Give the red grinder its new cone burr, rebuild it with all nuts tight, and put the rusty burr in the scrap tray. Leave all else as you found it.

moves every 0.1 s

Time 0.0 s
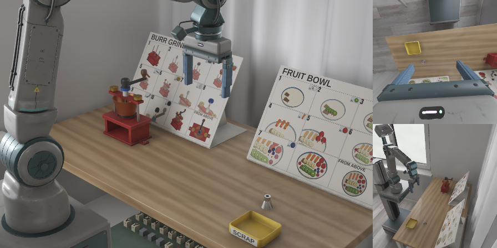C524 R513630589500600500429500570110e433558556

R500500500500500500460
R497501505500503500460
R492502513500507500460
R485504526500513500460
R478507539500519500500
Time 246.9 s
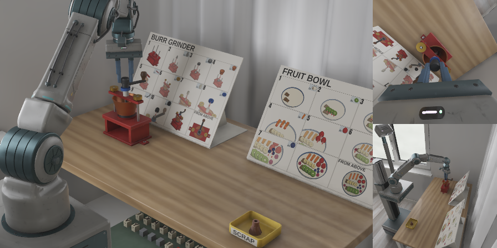C524 R453666700500600500400500498025e443589614

R500501500500559500500
R500501500501559500500
R500501500501559500500
R500501500500559501500
R500500500500559501500
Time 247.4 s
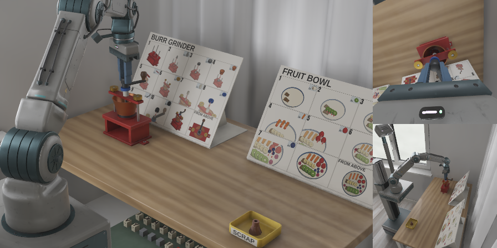C524 R453666699500600500454500589025e436588615

R500500500501558500500
R500500500501558500500
R500500500501559500500
R500500500501555500500
R500500500501534500500e496499500
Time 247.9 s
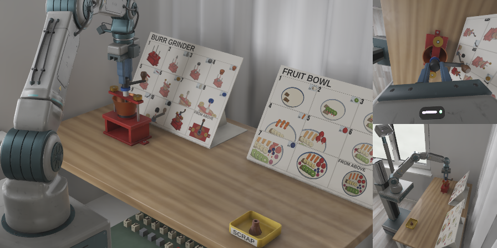C524 R453666699500600500556500583025e430587617

R500500500501512500500
hold
hold
R500500500500500500512
hold
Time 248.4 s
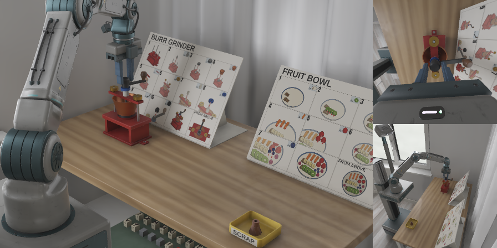C524 R453666699500600500565500576037e430587617

hold
hold
R500500500500496500500
R500500500500476500500
R500500500500455500500
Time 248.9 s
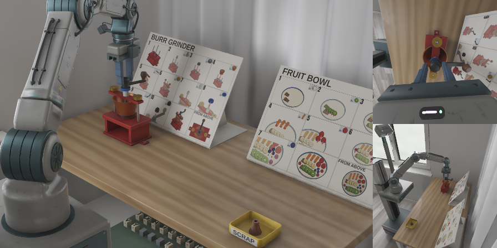C524 R453666699500600500545500590037e431587617

R501500499500446499500
R500500499500444499500
R499500500500443500500
R500499500500443500500
R501500500500443500500
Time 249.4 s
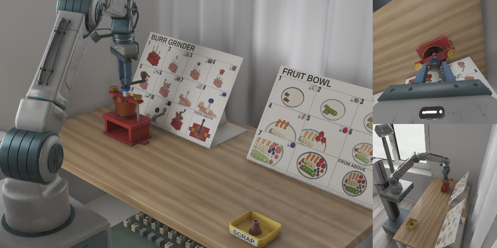C524 R453666699500600500443500582037e437587615

R500500500500443500500
R500500500500443500500
R500500500500443500500
R500500500500444499500
R500500500500444499500
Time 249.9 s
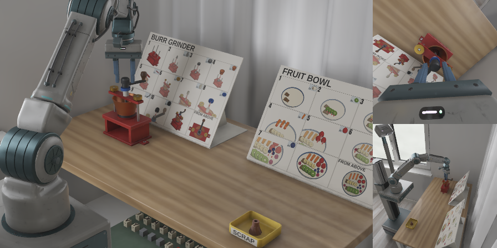C524 R453666700500600501400500490037e443588614

R500499500499443500500
R501499500499443500500
R501500500500443500500
R500500500500443500500e515505497
R500500499500444500500
